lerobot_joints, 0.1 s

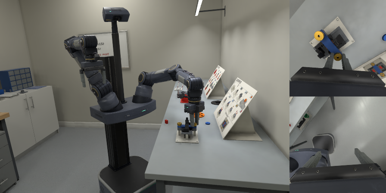R joints -4 -18 -8 106 -23 91 -4, 269 -344 328, 0 0 -100, 0 -100 0, 110. L joints -6 78 41 33 -60 86 -154, 661 37 80, 0 0 -100, 8 100 0, 25. Torso joints 499. Base. Camera 1302 -805 511, -76 60 -25, 63 78 -6
{"right_j1.pos": -4.2, "right_j2.pos": -17.9, "right_j3.pos": -8.5, "right_j4.pos": 105.6, "right_j5.pos": -22.6, "right_j6.pos": 90.6, "right_j7.pos": -4.5, "right_grip.pos": 100, "left_j1.pos": -5.6, "left_j2.pos": 78.3, "left_j3.pos": 41.5, "left_j4.pos": 33.4, "left_j5.pos": -59.8, "left_j6.pos": 86.0, "left_j7.pos": -154.4, "left_grip.pos": 23, "t1.pos": 498.6, "forward.pos": 0.0, "left.pos": 0.0, "turn_left.pos": 0.0}

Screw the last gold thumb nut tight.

{"right_j1.pos": -4.2, "right_j2.pos": -17.9, "right_j3.pos": -8.5, "right_j4.pos": 105.6, "right_j5.pos": -22.6, "right_j6.pos": 90.6, "right_j7.pos": -4.5, "right_grip.pos": 100, "left_j1.pos": -5.5, "left_j2.pos": 78.3, "left_j3.pos": 41.7, "left_j4.pos": 33.7, "left_j5.pos": -60.0, "left_j6.pos": 85.9, "left_j7.pos": -160.7, "left_grip.pos": 17, "t1.pos": 498.5, "forward.pos": 0.0, "left.pos": 0.1, "turn_left.pos": 0.0}
